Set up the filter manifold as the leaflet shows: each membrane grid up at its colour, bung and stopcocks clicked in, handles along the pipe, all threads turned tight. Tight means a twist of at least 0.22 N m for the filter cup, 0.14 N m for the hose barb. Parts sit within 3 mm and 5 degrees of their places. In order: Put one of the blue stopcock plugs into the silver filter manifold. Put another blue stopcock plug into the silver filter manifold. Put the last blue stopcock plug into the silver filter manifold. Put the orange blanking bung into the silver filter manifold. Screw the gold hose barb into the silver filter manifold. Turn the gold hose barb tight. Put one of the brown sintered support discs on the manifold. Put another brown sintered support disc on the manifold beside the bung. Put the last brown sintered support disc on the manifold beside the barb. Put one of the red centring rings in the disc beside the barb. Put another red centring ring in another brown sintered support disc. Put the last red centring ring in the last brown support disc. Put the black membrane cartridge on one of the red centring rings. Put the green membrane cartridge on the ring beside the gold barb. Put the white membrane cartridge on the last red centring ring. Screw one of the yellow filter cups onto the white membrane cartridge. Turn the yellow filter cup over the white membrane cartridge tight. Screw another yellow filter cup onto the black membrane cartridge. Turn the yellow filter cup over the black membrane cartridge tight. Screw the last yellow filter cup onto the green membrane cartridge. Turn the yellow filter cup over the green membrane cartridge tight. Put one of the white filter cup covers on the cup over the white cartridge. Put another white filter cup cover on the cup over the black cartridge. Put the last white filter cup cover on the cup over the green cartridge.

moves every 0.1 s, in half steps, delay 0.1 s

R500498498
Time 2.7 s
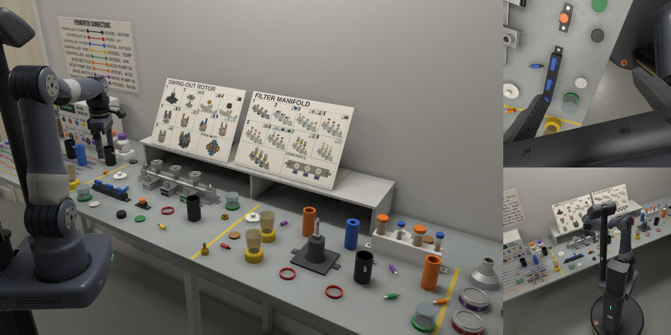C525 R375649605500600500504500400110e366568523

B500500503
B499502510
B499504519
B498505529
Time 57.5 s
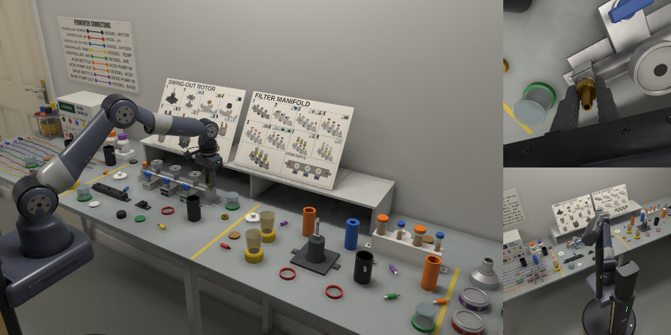C525 R464694624500600500428500569022e400604579

R494502501500500500512
hold
hold
hold
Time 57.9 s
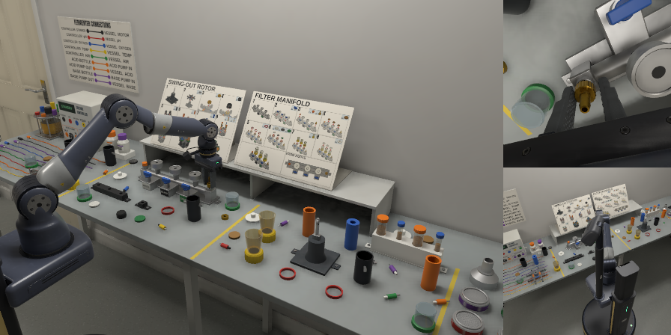C525 R463695625500600500428500569034e399604579

R500498498
R500496498
R500494498500492500500
R500494498500456500500
R498498498500418500500
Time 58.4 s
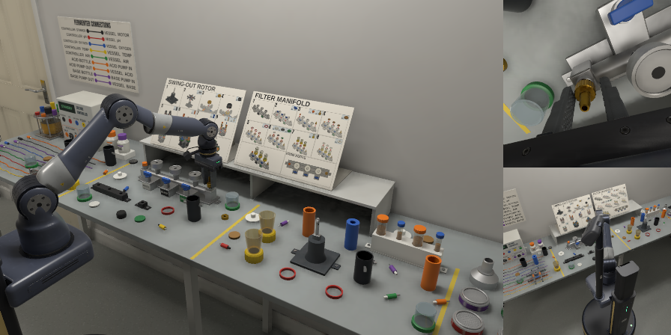C525 R463694625500600500423500564034e399604579

R498498498500402500500
R498498498500398500500
R498498500500398500500
R498498500500396500500
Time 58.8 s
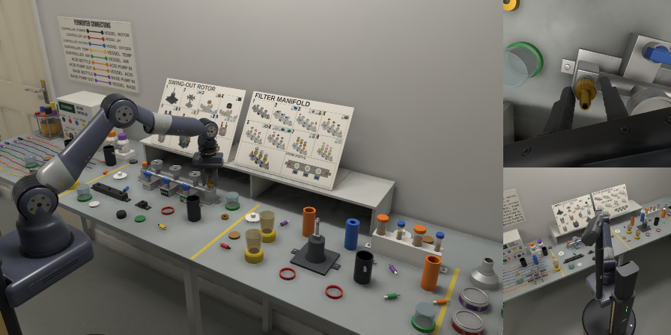C525 R463694625500600500400500495034e399604579

R500498498500398500500
R500498498500396500500
R498500498500398502500
R498498498500398502500
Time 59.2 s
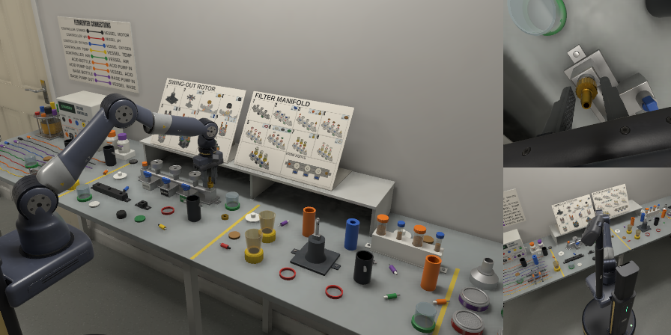C525 R464694625501600500433501426034e399604579

R498498498502398500500
R498498500502398500500
R498498500500396500500
R498498500500398500500
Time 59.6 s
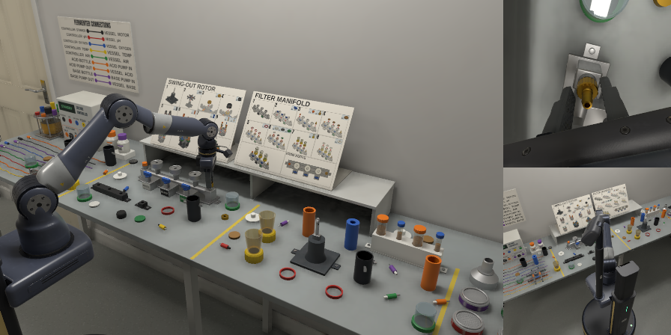C525 R463694625500600501505501400034e399604579

R498498498500398500500
R498500498500398500500
R500500498500396500500
R500498498500398500500
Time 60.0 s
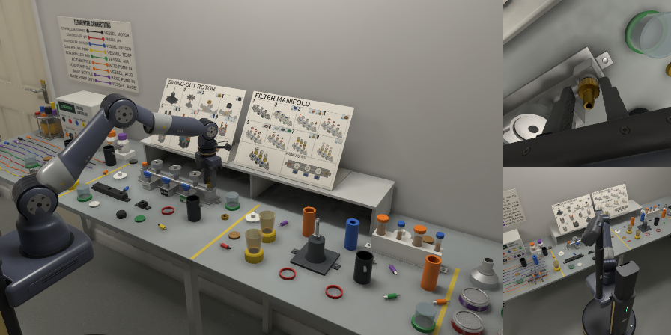C525 R463695625500600501574500433034e399604579

R498498498500398500500
R498498500500398500500
R498498500500396500500
R498498498500396500500
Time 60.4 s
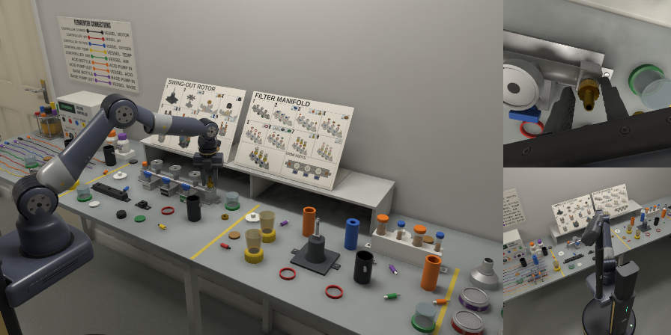C525 R464694625500600501600500504034e399604579

R498498498500396500500
R498498498500406500500
R498500498500442500500
hold
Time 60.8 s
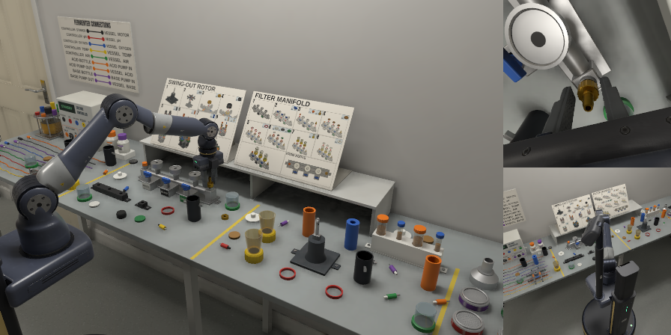C525 R463694625500600500572500569034e399604579

R498498500500498500500
R498498500500500500481
hold
hold
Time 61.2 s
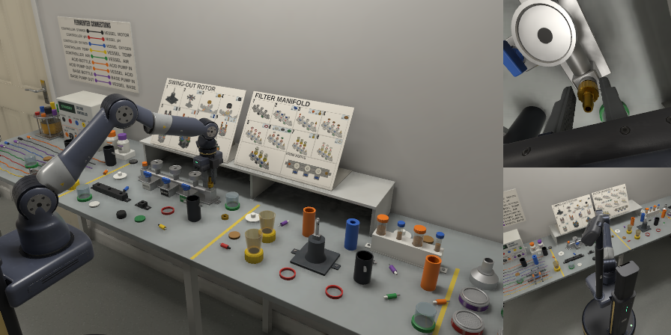C525 R463694625500600500569500572028e399604579

hold
R498498498
hold
R498500498500508500500
R498500498500544500490
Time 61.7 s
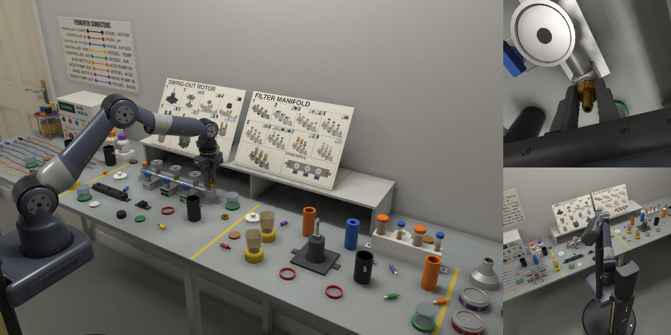C525 R463694625500600500570500572022e399604579

R498500498500582500500
R498500498500600500500
R497500495500604500500
R497498495500604500500
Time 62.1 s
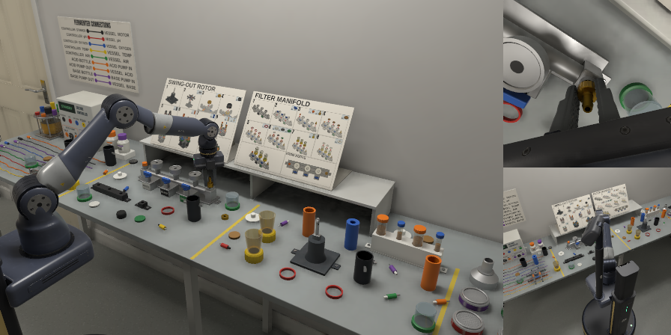C525 R464695625500600501598500519022e400604579

R497498495500604500500
R495498495500604500500
R495498497500604500500
R493498496500604500500
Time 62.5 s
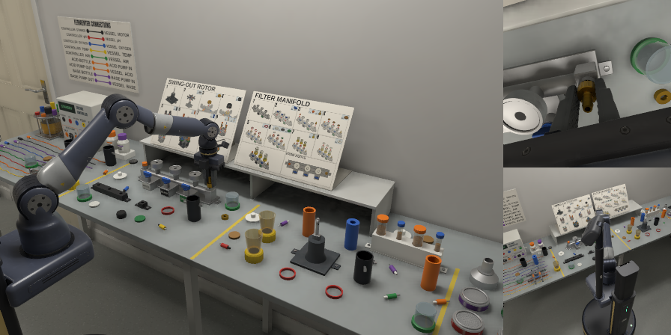C525 R464695625500600501583500444022e400604579

R493498496500604500500
R493498496500606502500
R492498498500604502500
R492498498500604502500
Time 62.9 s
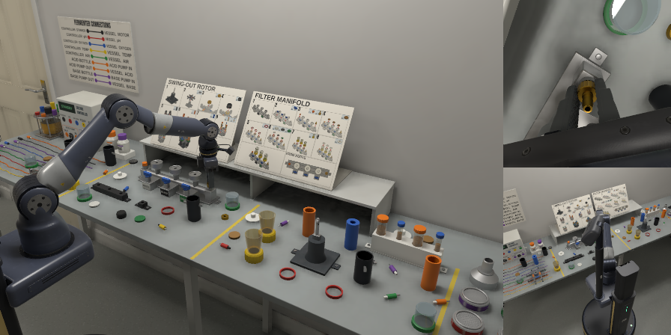C525 R465695625501600501519501402022e400604578

R492498500500604502500
R492498500500604502500
R491498502500604502500
R491498502500604500500
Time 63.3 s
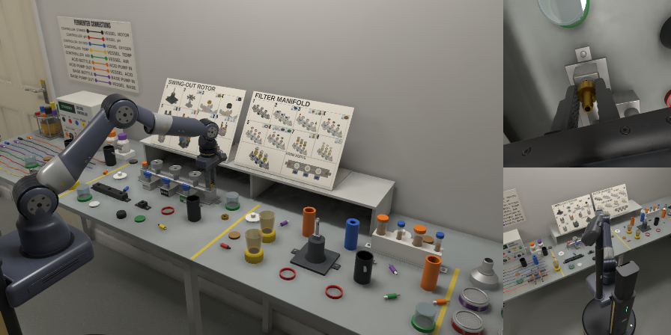C525 R464695624501600500444501417022e400604579

R491498502500604500500
R493498503500604500500
R493498505502604500500
R495498505502604500500
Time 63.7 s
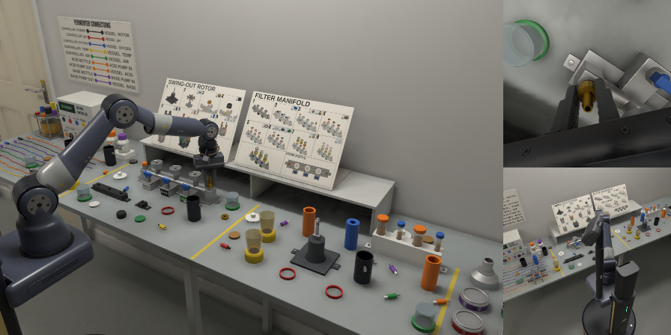C525 R464695624501600500402501481022e399604579

R495498505500604500500
R495498505500604500500
R497498505500596500500
R497498503500558498500
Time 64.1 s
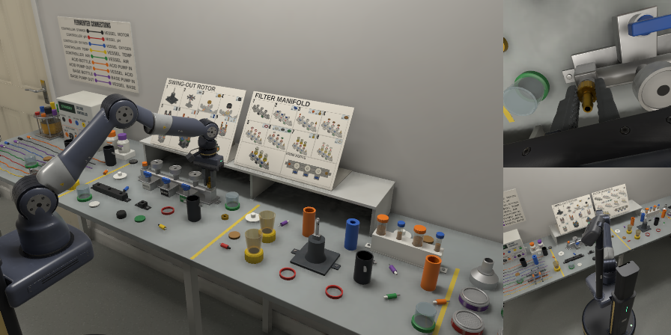C525 R464695624500600500417500556022e400604579

R497498503500520498500
hold
hold
R499498504500500500512
